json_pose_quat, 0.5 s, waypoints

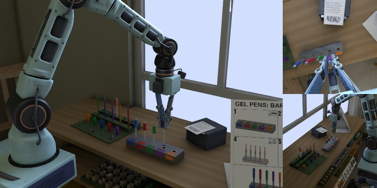R 428 -227 141, 0 0 -100, -7 -100 0, 12. Camera -509 -759 644, 78 52 -34, 56 -83 -1
{"arm": {"position": [0.428, -0.227, 0.141], "rotation": [0.002, 0.999, -0.037, 0.002], "gripper": 0.012}}

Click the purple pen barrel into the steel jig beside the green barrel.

{"arm": {"position": [0.428, -0.226, 0.135], "rotation": [0.003, 0.999, -0.037, 0.002], "gripper": 0.000}}
